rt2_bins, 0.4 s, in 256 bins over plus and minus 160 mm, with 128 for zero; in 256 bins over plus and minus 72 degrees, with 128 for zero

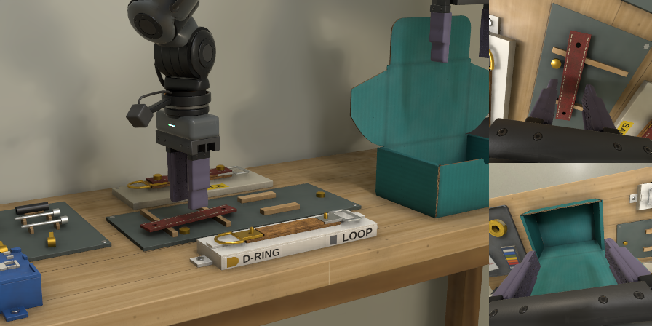R 253 20 237, 0 0 -100, 0 100 0, 94. L 362 445 43, 0 0 -100, 99 12 0, 37. Base. Camera -568 899 358, 83 -49 -25, -51 -86 0

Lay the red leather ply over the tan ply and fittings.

0 128 128 128 128 128 128 0 128 127 118 128 128 128 154 128 128 128
